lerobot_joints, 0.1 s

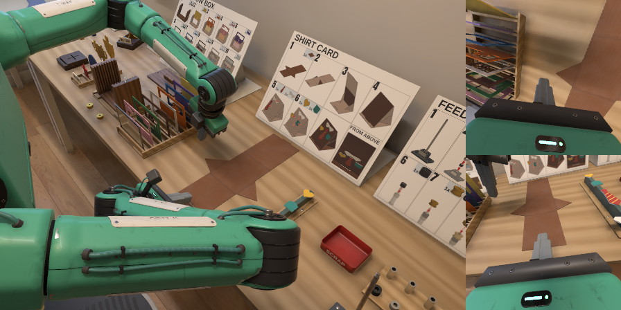R joints 72 13 -126 127 -6 -97 -64, 427 16 42, 84 24 -49, 28 -96 0, 0. L joints 87 31 -104 101 83 -95 -93, 540 177 86, -9 33 -94, 26 -90 -34, 0. Torso joints 606. Base. Camera 266 -572 751, 33 65 -68, 90 -44 1
{"right_j1.pos": 72.4, "right_j2.pos": 12.9, "right_j3.pos": -126.3, "right_j4.pos": 126.5, "right_j5.pos": -5.6, "right_j6.pos": -97.4, "right_j7.pos": -63.8, "right_grip.pos": 0, "left_j1.pos": 86.5, "left_j2.pos": 31.1, "left_j3.pos": -103.9, "left_j4.pos": 101.1, "left_j5.pos": 82.7, "left_j6.pos": -95.1, "left_j7.pos": -92.9, "left_grip.pos": 0, "t1.pos": 606.2, "forward.pos": 0.0, "left.pos": 0.0, "turn_left.pos": 0.0}

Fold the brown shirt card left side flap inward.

{"right_j1.pos": 71.5, "right_j2.pos": 12.5, "right_j3.pos": -126.8, "right_j4.pos": 124.1, "right_j5.pos": -6.3, "right_j6.pos": -95.8, "right_j7.pos": -63.4, "right_grip.pos": 1, "left_j1.pos": 86.5, "left_j2.pos": 31.1, "left_j3.pos": -103.9, "left_j4.pos": 101.1, "left_j5.pos": 82.7, "left_j6.pos": -95.1, "left_j7.pos": -92.9, "left_grip.pos": 0, "t1.pos": 606.2, "forward.pos": 0.0, "left.pos": 0.0, "turn_left.pos": 0.0}
